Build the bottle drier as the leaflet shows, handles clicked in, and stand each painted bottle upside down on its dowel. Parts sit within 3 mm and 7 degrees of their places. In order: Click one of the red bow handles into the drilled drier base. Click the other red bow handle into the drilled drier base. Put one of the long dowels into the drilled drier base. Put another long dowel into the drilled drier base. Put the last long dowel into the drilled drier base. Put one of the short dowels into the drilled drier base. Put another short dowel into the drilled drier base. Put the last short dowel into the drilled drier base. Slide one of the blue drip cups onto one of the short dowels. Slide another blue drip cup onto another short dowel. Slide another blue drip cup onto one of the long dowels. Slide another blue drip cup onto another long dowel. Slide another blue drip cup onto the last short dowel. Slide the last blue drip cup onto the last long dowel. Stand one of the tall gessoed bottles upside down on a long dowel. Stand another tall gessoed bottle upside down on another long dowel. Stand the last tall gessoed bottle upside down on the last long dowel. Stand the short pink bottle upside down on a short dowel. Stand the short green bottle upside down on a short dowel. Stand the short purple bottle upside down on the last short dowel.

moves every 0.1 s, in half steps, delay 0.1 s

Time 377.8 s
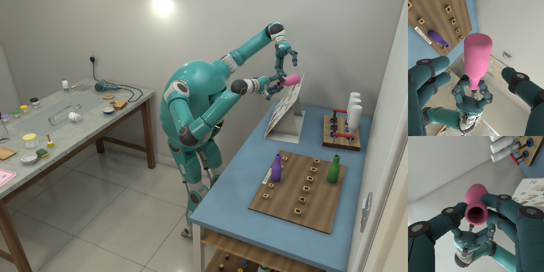C531 R585651621585514550469591528015t500483644i512514646m488516646e482694580 L600644651516556419548424457066t500542645i512459646m488459646e601631770

B495529474
L501500502 B494532473
B494532472
B494531473
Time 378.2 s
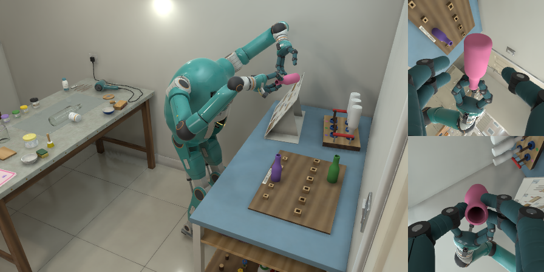C531 R583651627589514543471591530015t500483644i512514646m488516646e477694592 L601644654509556417544424453066t500542645i512459646m488459646e610631773

B495527476
R499500499 B496522480
B497516485
B498509492
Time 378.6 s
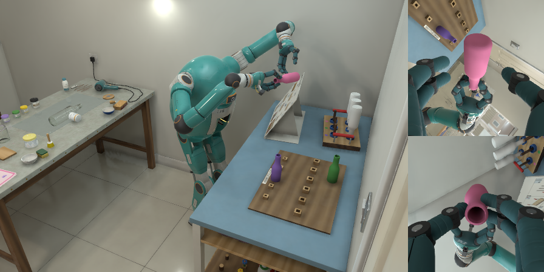C531 R583651632592514536473591532015t500483644i512514646m488516646e474694605 L602644658503556417541424450066t500542645i512459646m488459646e620631775

hold
hold
hold
hold
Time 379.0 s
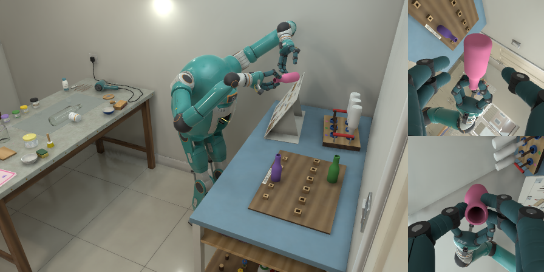C531 R582651632593514535474591533015t500483644i512514646m488516646e474694607 L602644658502556417540424450066t500542645i512459646m488459646e622631775

hold
hold
hold
hold
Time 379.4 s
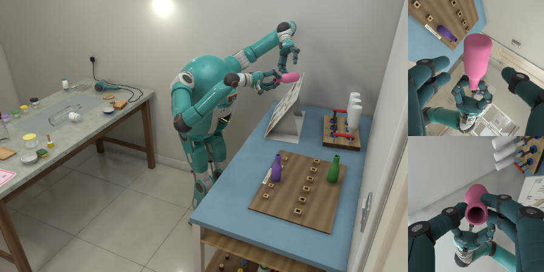C531 R582651632593514535474591533015t500483644i512514646m488516646e474694607 L602644658502556417540424450066t500542645i512459646m488459646e622631775

L505508491497506503500
Ri500485494m500482492 L512514484496512504500
L515518481493514504500
L514516480492514506500
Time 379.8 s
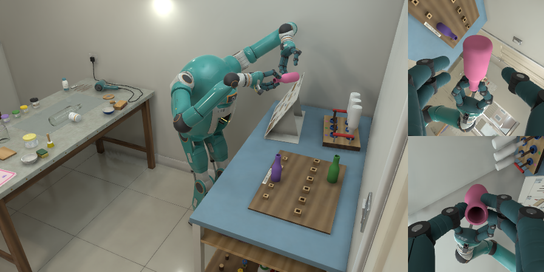C531 R582651632593514535474591533015t500483644i512514646m488516646e474694607 L603645657498555416540424449066t500542645i512459646m488459646e623633775

L508520474494510503500
L499524466499506501500
L496522466
L498516473
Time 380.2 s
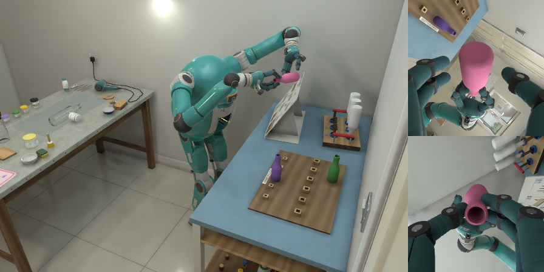C531 R582651632593514535474591533015t500483644i512514646m488516645e474694607 L605650650489551415537423449066t500542645i512459646m488459646e626637771

L497508486
L498502496
hold
Lt500496500i500504500m500504500
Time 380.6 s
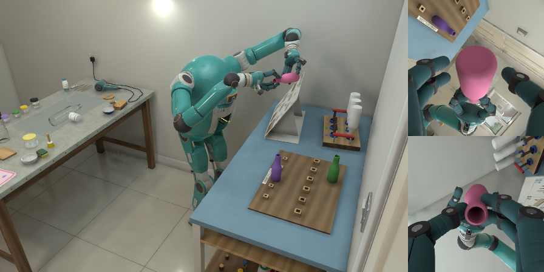C531 R582651632593514535474591533015t500483644i512514646m488516645e474694607 L604652647489551415537423448066t500542645i512459646m488459646e626637767

Lt500495500i500505500m500505500
Lt500495500i500505500
Lt500495500i500505500m500505500
Lt500495500i500505500m500505500
Lt500495500i500505500m500505500
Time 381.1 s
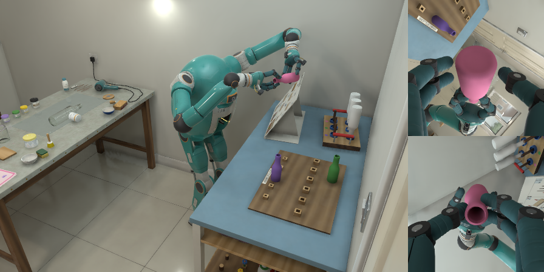C531 R582651632593514535474591533015t500483644i512514646m488516645e474694607 L604652647489551415537423448056t500537645i512464646m488464646e626637767

Lt500496500i500505500m500505500
Lt500496500i500505500m500504500
Lt500496500i500505500m500504500
Lt500496500i500505500m500504500
Lt500501500i500500501m500504500
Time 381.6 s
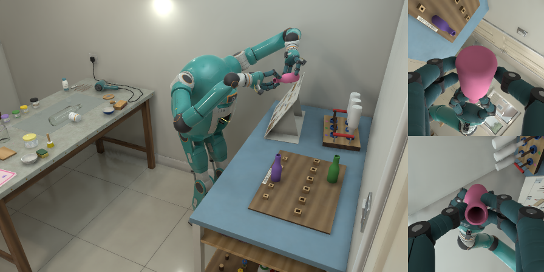C531 R582651632593514535474591533015t500483644i512514646m488516645e474694607 L604652647489551415537423448042t500530645i512472647m488471646e626637767

Lt500492498i500506499m500505499
Lt500483495i500513496m500512497
Lt500475491i500518494m500517495
Lt500477492m500517495
Lt500476492i500518495m500518495
Lt500477492
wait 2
Rt500510496i500493497m500490496
Rt500501500i500499500m500499500
Rt500499500i500501500m500501500
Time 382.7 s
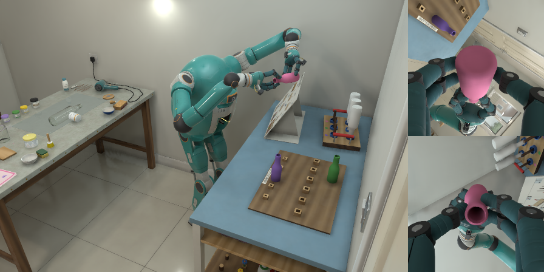C531 R582651632593514535474591533016t500482645i512514646m488516645e474694607 L604652647489551415537423448038t500528645i512473646m488472646e626637767

Rt500498500i500502500m500503500
Rt500497500i500503500m500504500 L500500500
Rt500492500i500511500m500508500
Rt500489500i500517499m500513500
Ri500515499m500510500
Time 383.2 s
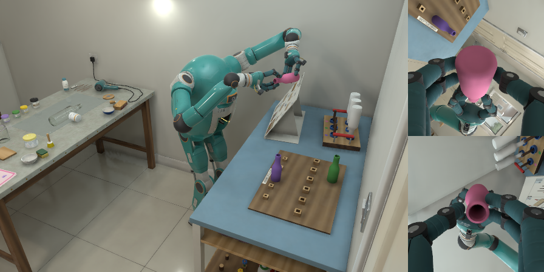C531 R582651632593514535474591533026t500477645i512520646m488521646e474694607 L604652647489551415537423448038t500528645i512473646m488472646e626637768

Ri500507500
Ri500501501m500502501
R490498496
R470496488
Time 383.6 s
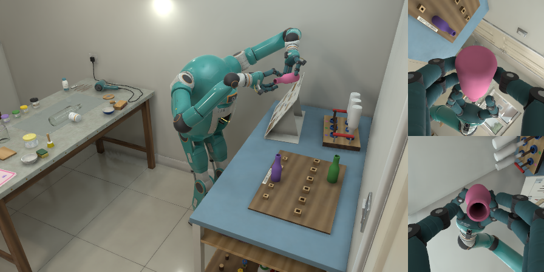C531 R582651632593514535474591533046t500469645i512532646m488531646e474694607 L604652647489552415537423448038t500528645i512473646m488472646e626637767

R456494483
R451494481
R456494483493500502500t500499501m500501500 L507502507503498500500
R466496487477502503500 L525506518511496497500
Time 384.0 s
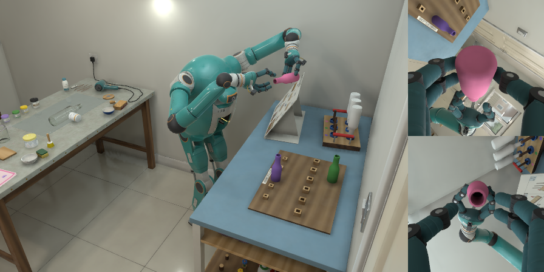C531 R573650628593515534474591532046t500469645i512531647m488531647e467694607 L604652647489552415537423448038t500528645i512473646m488472646e626637767

R474500487462504505500 L540508524520494494500
R477506481451502508500 L547512528527492492500
R478514477444502510500 L549516530531488491500
R482520475439502512500 L547518526534488488500
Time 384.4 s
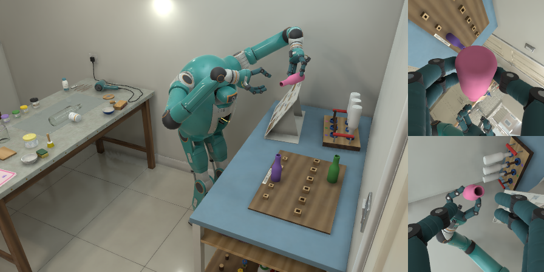C531 R567651624592528526470595503047t500468646i512531647m488532647e461688607 L614655653496565424537430438038t500528645i512473646m488472646e626637768

R488524475438500513500 L544518523532488486500e487476476
R492524473440498514500 L544520523532486486500e485476475
R495526473438496516500 L543518521532484486500e485480469
R495530473438494519500 L544522520534484485500e486482465
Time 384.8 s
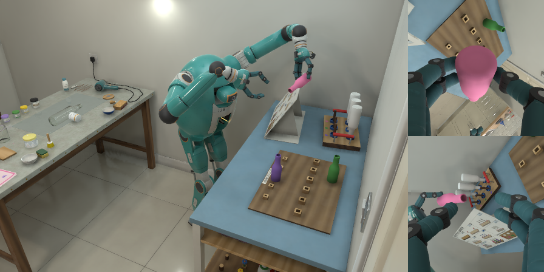C531 R564656618589546509461583460047t500468646i512531647m488532647e458681607 L624659659510581443538444426038t500528645i512473646m488472646e623632764

R496528475440494520500 L543520521532486484500
R495526473441494521500 L542520523531486485500
R494528475443492523500 L544522523531484485500
R492528473443490523500 L544522523531484482500
